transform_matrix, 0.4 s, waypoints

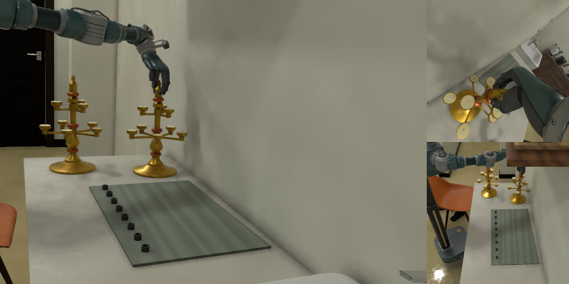R 702 -267 318, 1 0 -100, -22 -98 0, 22, tips 13 27 124, 24 63 125, 6 65 125, -10 43 56, -22 42 51. Base. Camera -601 -1403 495, 81 55 -20, 57 -82 7
matrix: 0.976 -0.219 0.006 0.702 -0.219 -0.976 0.000 -0.267 0.005 -0.001 -1.000 0.318; gripper: 0.022; thumb: 0.013 0.027 0.124; index: 0.024 0.063 0.125; middle: 0.006 0.065 0.125; ring: -0.010 0.043 0.056; little: -0.022 0.042 0.051
base: 0.000 0.000 0.000

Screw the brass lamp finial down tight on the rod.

matrix: 0.987 0.162 0.004 0.700 0.162 -0.987 0.011 -0.268 0.005 -0.010 -1.000 0.318; gripper: 0.029; thumb: 0.013 0.023 0.125; index: 0.023 0.067 0.126; middle: 0.006 0.069 0.125; little: -0.021 0.041 0.051
